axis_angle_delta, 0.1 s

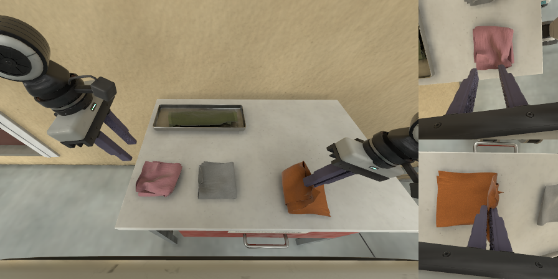R 331 -288 895, 5 31 -95, 16 94 31, 6. L 385 214 982, 9 -14 -99, -100 -1 -9, 38. Base. Head 0 52. Camera 145 0 1328, 62 0 -79, 0 -100 0

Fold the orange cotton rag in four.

right position: -0.3 -1.9 -0.9; rotation: 0.99 -0.14 0.00 3.5; gripper: 0.0
left position: 0.0 0.0 0.0; rotation: 0.99 -0.13 -0.03 0.1
head: 0.0 0.1
